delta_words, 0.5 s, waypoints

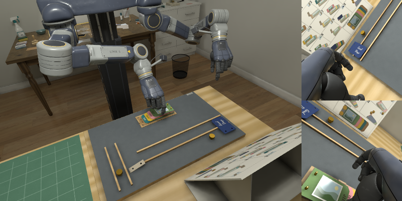R 1 488 577, 6 100 0, 41 -3 -91, 51, tips 15 -1 124, 15 87 122, 6 44 74, -10 40 66, -22 39 59. L 262 408 696, 0 100 0, -1 0 100, 35, tips 15 -12 124, 15 -81 125, 6 -43 74, -10 -40 66, -22 -39 59. Base. Camera 571, -4 61 79, 100 6 0

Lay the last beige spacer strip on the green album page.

R left 37 down 14 near 105 tipaway 2 ccw 2 tipright 3 close 30t502523482i503483486m500500500r500500500l501500499 L left 1 open 1t500500500i500500500m500500500r500500500l500500500 B500500500
